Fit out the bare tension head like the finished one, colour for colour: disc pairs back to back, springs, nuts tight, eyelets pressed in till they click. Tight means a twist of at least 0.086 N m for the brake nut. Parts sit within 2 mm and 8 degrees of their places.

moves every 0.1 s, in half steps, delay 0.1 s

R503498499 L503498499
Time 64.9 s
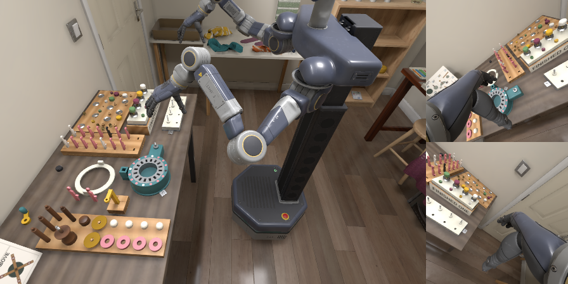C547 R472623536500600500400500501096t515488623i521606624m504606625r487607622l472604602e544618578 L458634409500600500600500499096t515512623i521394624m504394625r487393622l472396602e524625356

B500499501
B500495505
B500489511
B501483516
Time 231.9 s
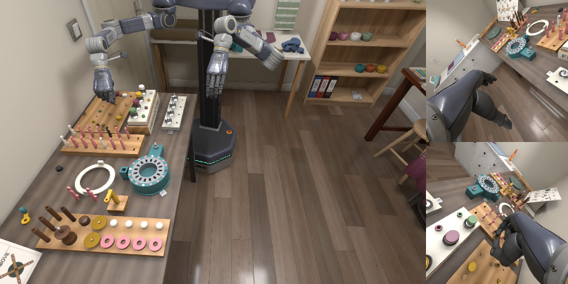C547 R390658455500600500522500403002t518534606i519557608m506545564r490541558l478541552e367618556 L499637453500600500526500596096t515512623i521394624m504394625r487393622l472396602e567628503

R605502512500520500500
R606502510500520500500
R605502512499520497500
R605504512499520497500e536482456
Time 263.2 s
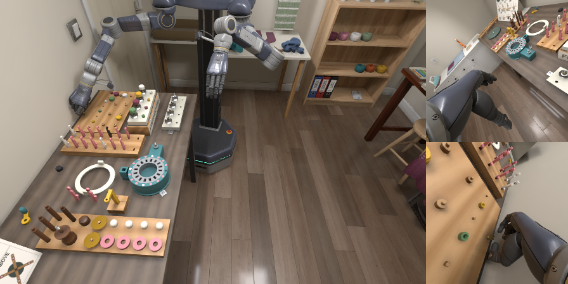C547 R330691476457590506486500401013t517527606i517567607m506543574r490540566l479539559e359622575 L499637453500600500526500596096t515512623i521394624m504394625r487393622l472396602e567628504

R504518502m500500497r500500497l501500497
R502510501t500496502i499503502m500500502r500500502l500500502
Rr500500502l500500502
Rr500500502
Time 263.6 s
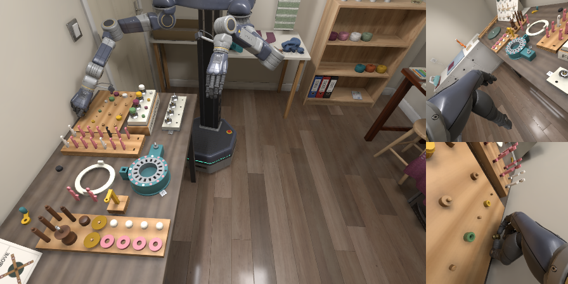C547 R330695476457590506486500401007t517531605i518564606m507543572r490540564l479539558e359625574 L499637453500600500526500596096t515512623i521394624m504394625r487393622l472396602e567628503

R504498502m500500502r500500501l500500501
hold
Rt500504500i500496500
Rt500505500
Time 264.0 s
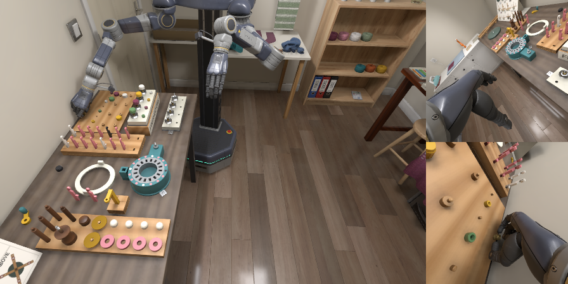C547 R331695476457590506486500401012t517528607i517566608m507543574r490540566l479539559e359625574 L499637453500600500526500596096t515512623i521394624m504394625r487393622l472396602e567628503

Ri500495500
Ri500495500
Rt500501500i501495500
Rt500502500i501495500
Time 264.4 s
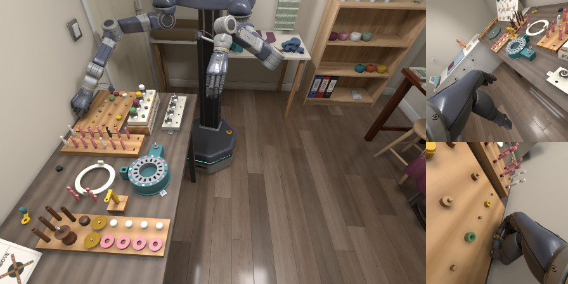C547 R331695476457590506486500401004t517533607i518560608m507543574r490540566l479539559e359625574 L499637453500600500526500596096t515512623i521394624m504394625r487393622l472396602e567628503

Rt500503500i501495500
Rt500500499i500499499m500501499
Rt500502498i500497498m500500497r500501498l500500498
Rm500500497r500500497
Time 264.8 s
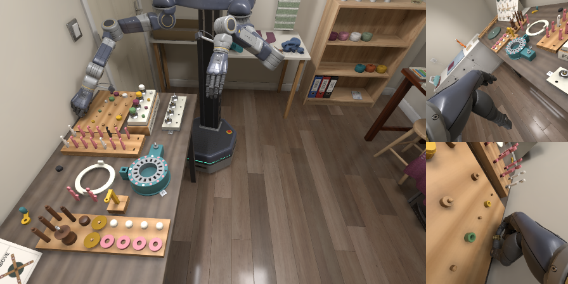C547 R331695476457590506486500401003t517533607i519557608m507544574r490540566l479539559e359625574 L499637453500600500526500596096t515512623i521394624m504394625r487393622l472396602e567628503

Rt501504498i501496498m500500497r500500497l501500497
R504496502m500500497r500500497
R506494501m500500497r500500497l501501498
R513494501m500500497r500500497l500500498
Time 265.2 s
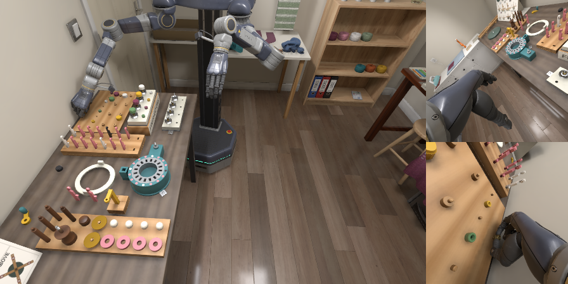C547 R331695476457590506486500401001t518534606i519557608m507544570r490540562l479539556e359625574 L499637453500600500526500596096t515512623i521394624m504394625r487393622l472396602e567628503

R522494501e501496494
R527496501t500503499m500500497r500501498l500501498e501494494
R527500501e501494494
R521502500e502502492
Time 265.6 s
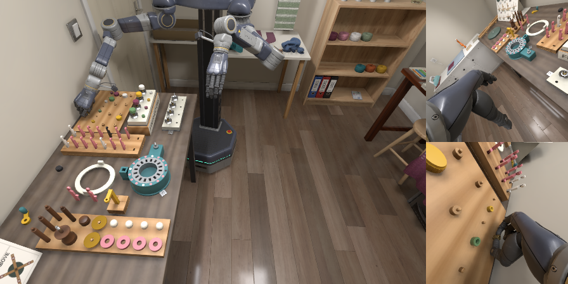C547 R335694476457590506486500401001t518534606i519557608m507544566r490541559l479540553e359624574 L499637453500600500526500596096t515512623i521394624m504394625r487393622l472396602e567628504

R512500500m500501499r499501499l500501499
R506500501
hold
hold
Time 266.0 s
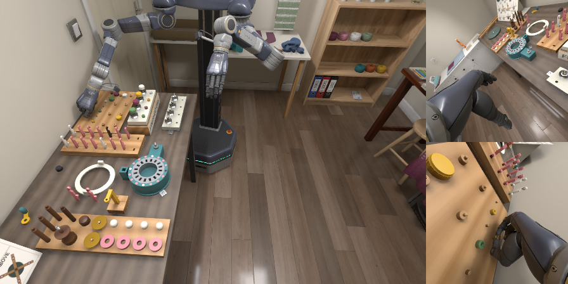C547 R338695476457590506486500401002t518534606i519557608m507544565r490542558l478542552e359624574 L499637453500600500526500596096t515512623i521394624m504394625r487393622l472396602e567628503

hold
Rt500501499i500498499
Rt501500500i500499500
Rt500498500i500501500
Rt500497500i500503500
Rt500496500i500504500
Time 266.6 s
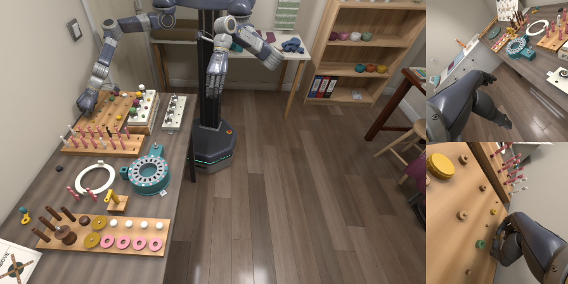C547 R338695476457590506486500401004t518533606i519558608m507544565r490542558l478542552e359624574 L499637453500600500526500596096t515512623i521394624m504394625r487393622l472396602e567628503

Rt499494500i499508499m500499502r500500502l500500501
Rt499496500m500499505r500499504l500498503
Ri499504500m500499507l500499502
Rm500500506r500500504l501498503
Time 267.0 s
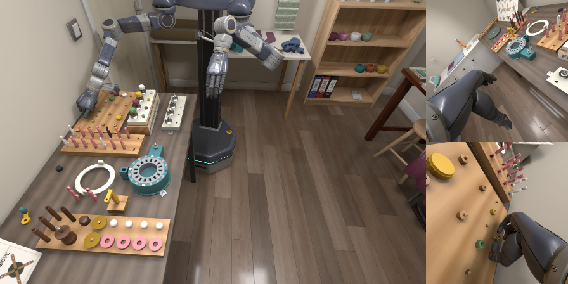C547 R338695476457590506486500401013t517527606i518566607m507543568r490541561l478540554e359624574 L499637453500600500526500596096t515512623i521394624m504394625r487393622l472396602e567628503

Rr500501503l501499503
R501500503499500497500m500500502r500500502l501499503
R501498503498502495500r500500502
R501498503498504487500l500500502
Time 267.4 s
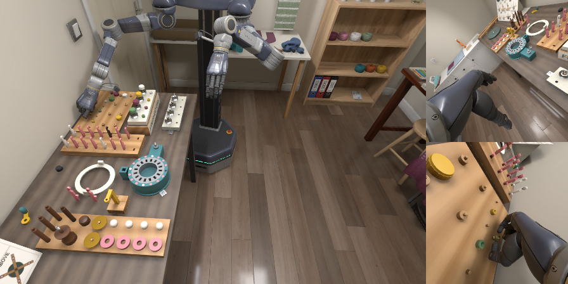C547 R338695476458591506486500401013t517527606i517567608m507543573r490541564l479539558e359624574 L499637453500600500526500596096t515512623i521394624m504394625r487393622l472396602e567628503

R499498502496504477500
R499498502494506469500r500499501
R500498500493506467500
R500498500493506467500
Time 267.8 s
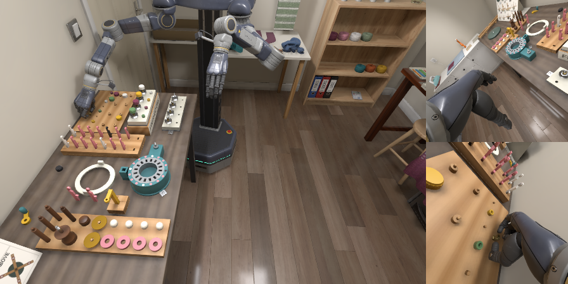C547 R338695476476597504482500402013t517527606i517567608m507543574r490540566l478539559e359626575 L499637453500600500526500596096t515512623i521394624m504394625r487393622l472396602e567628503

R499498502494506469500
R501500503494506474500e504516497
R501498503496504482500
R501498503498502492500
